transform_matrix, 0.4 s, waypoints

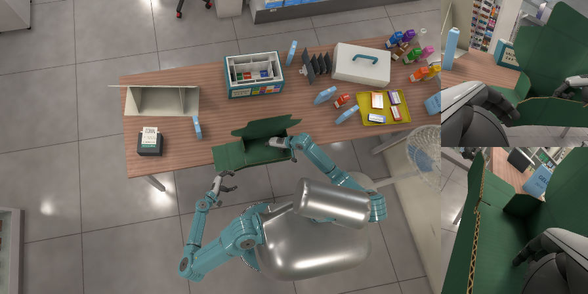R 461 -39 796, 1 1 -100, 56 83 2, 49, tips 15 1 124, 15 86 125, 6 44 72. L 320 211 826, 4 -89 -45, -100 -3 -3, 50, tips 15 -14 124, 21 -80 125, 4 -79 125. Base. Camera 71 331 2278, 29 -6 -96, -19 -98 0
right matrix: -0.831 0.555 0.011 0.461 0.556 0.831 0.013 -0.039 -0.002 0.017 -1.000 0.796; gripper: 0.049; thumb: 0.015 0.001 0.124; index: 0.015 0.086 0.125; middle: 0.006 0.044 0.072
left matrix: -0.015 -0.999 0.041 0.320 -0.454 -0.029 -0.891 0.211 0.891 -0.032 -0.453 0.826; gripper: 0.050; thumb: 0.015 -0.014 0.124; index: 0.021 -0.080 0.125; middle: 0.004 -0.079 0.125
base: 0.000 0.000 0.000

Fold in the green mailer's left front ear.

right matrix: -0.829 0.559 -0.003 0.459 0.559 0.829 -0.001 -0.043 0.002 -0.002 -1.000 0.777; gripper: 0.045; thumb: 0.015 0.005 0.125; index: 0.015 0.088 0.126
left matrix: -0.032 -0.999 0.030 0.330 -0.485 -0.011 -0.874 0.181 0.874 -0.043 -0.484 0.817; middle: 0.004 -0.080 0.125
